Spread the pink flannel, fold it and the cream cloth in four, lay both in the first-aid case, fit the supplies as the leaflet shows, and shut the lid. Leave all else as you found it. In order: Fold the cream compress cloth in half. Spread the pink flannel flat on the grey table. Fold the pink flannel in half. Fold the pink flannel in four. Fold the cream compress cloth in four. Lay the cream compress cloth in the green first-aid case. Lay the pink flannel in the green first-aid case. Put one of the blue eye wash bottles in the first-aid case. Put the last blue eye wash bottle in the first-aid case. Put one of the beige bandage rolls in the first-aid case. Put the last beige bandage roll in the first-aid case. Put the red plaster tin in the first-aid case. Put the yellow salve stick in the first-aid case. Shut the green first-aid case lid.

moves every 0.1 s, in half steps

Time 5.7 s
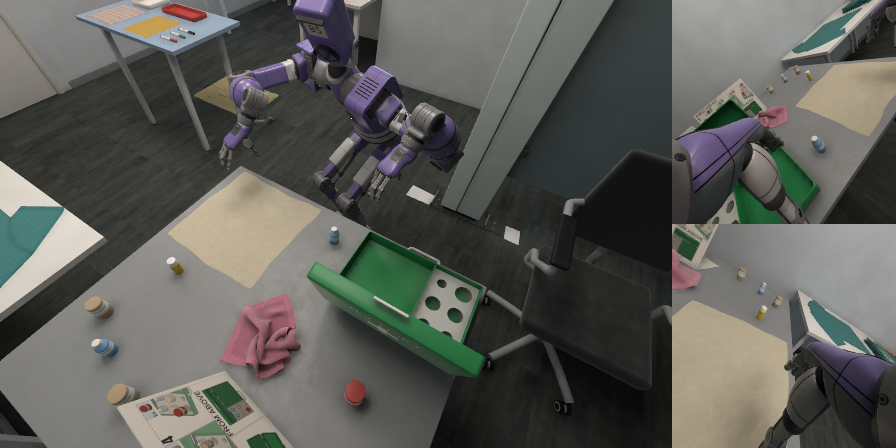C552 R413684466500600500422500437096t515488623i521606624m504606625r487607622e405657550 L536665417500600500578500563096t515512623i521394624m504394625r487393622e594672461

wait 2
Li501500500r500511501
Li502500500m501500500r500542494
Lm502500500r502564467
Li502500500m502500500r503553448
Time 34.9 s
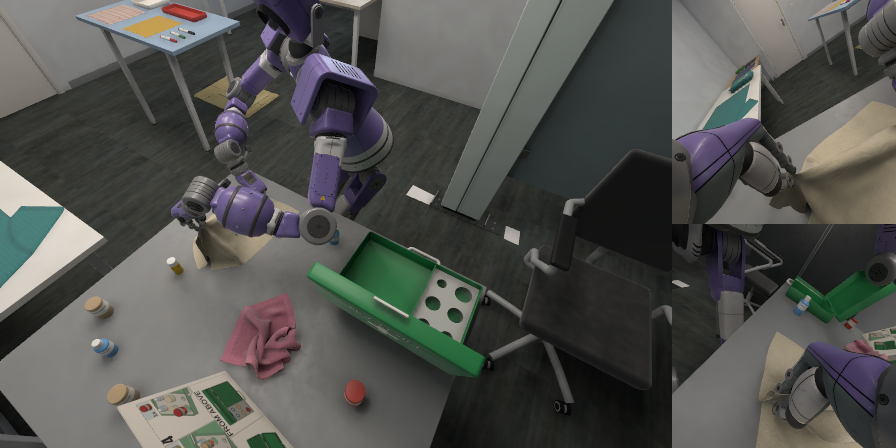C552 R426722452500600500577500437000t515532623i524544624m506544624r490543556e405659536 L395683392500600500591500459000t515463624i524452625m503455624r490457556e486655370

hold
hold
hold
hold
R500490502 L500498500t502479492i496510496m502507496
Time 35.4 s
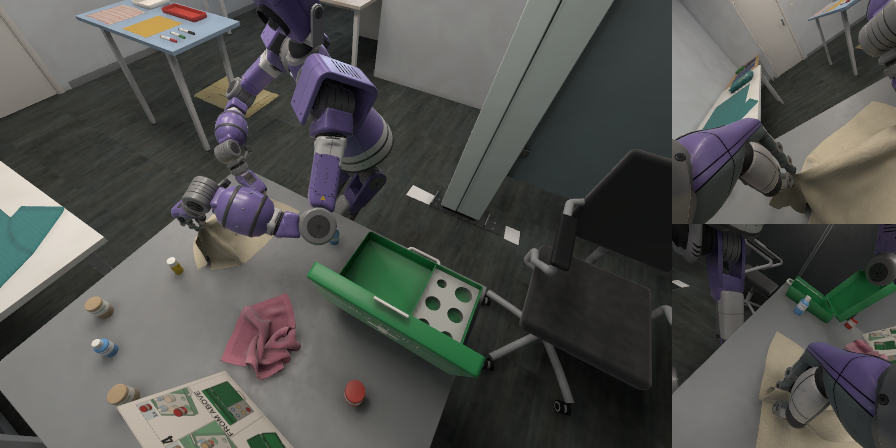C552 R426722452500600500577500437000t515533623i524546624m506544624r490543556e405659536 L395683392500600500591500459000t515463624i524452625m503455624r490457556e486655370

R502470502 L500496500t502477490i496511495m502508495
R504454501e485480506 L500492500m502509495
R509448505500498500500 L500492500
R515438508500496500500 L500488500
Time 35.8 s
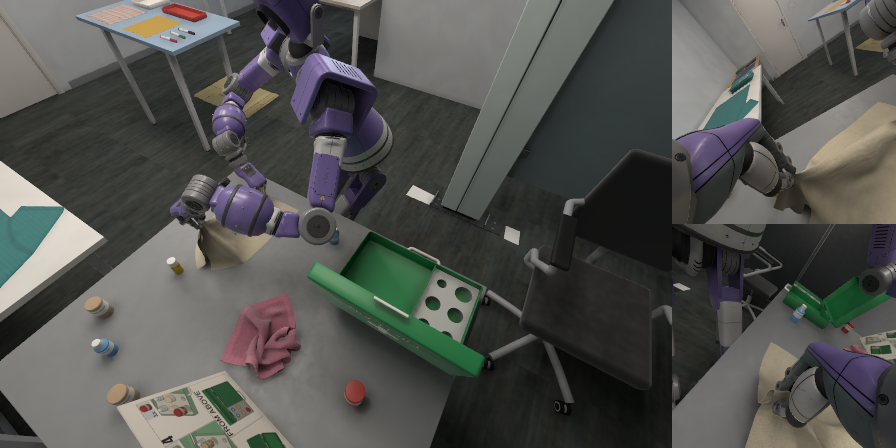C552 R427712453500600500578500437000t515533623i524545624m506544624r490543556e402656538 L395682392500600500591500459000t516462624i524451625m506454625r490457556e486655369

R524428511500496498500 L502484498
R526422513500496500500 L502482498
R526422515500494500500 L502484500
R526422515 L502484500
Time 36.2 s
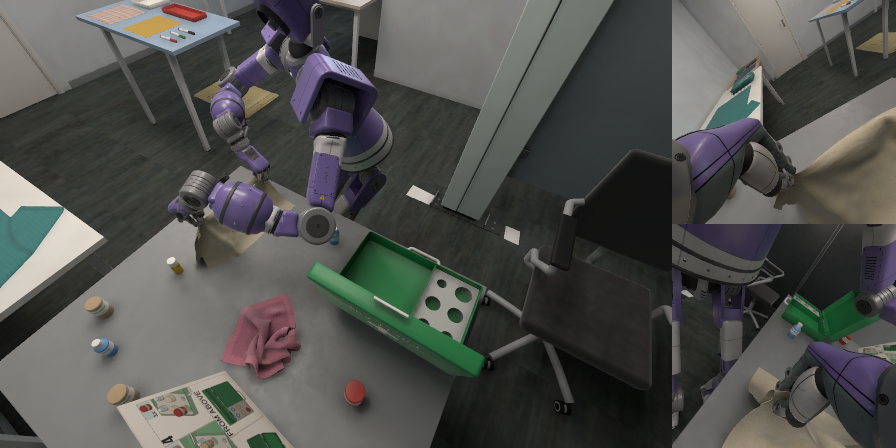C552 R432697455500600499580500440000t515533623i524545624m506544624r490543556e399651540 L395678391500600500591500459000t516462624i524451625m506454625r490457556e485653369

R528422515502494498500 L502484500
R528422513 L500482500
R526426513500496500500 L500482498
R524432513500494500500e481470490 L502484498
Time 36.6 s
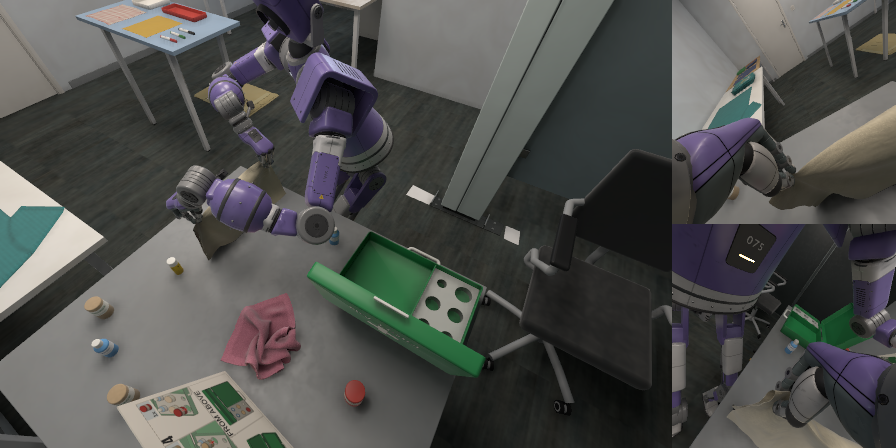C552 R438679458500600499582500443000t515533623i524545624m506544624r490543556e395646539 L395674391500600500591500459000t516462624i524451625m506454625r490457556e484652368

R519446510e482472488 L502488500
R511470505
hold
R500498500
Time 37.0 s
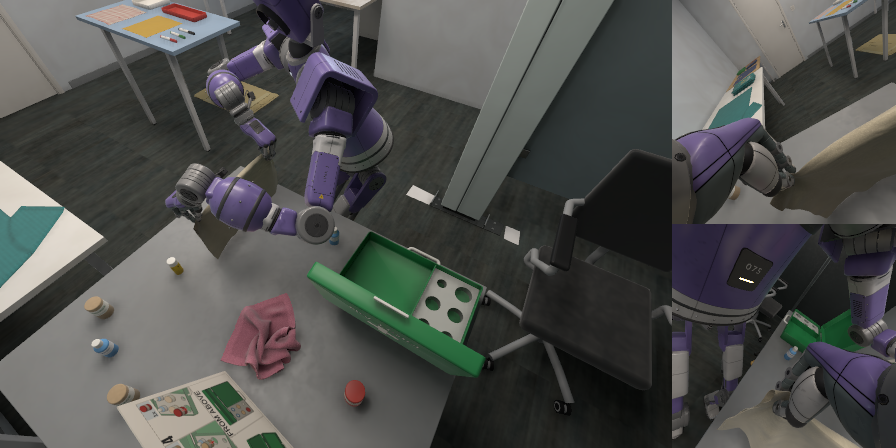C552 R440673459500600500583500444000t515533623i524545624m506544624r490543556e393642537 L395673391500600500591500459000t516462624i524451625m506454625r490457556e484651367

R500500500
hold
hold
hold
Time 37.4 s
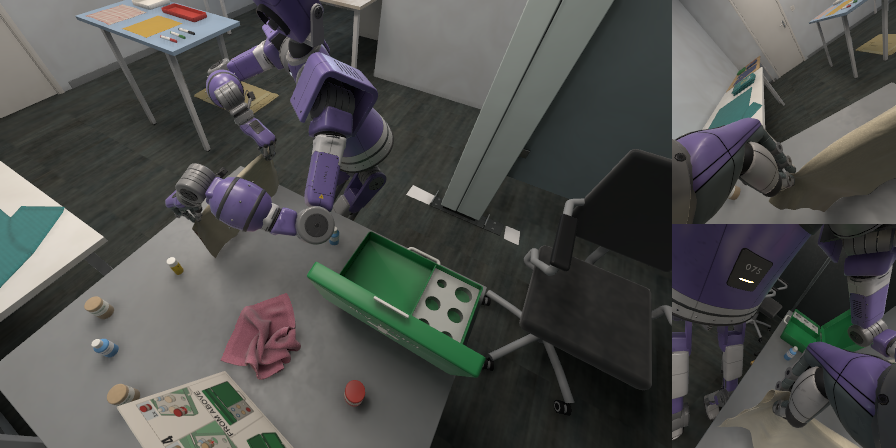C552 R440673459500600500583500444000t515533623i524545624m506544624r490543556e393642537 L395673391500600500591500459000t516462624i524451625m506454625r490457556e484651367

hold
hold
hold
hold
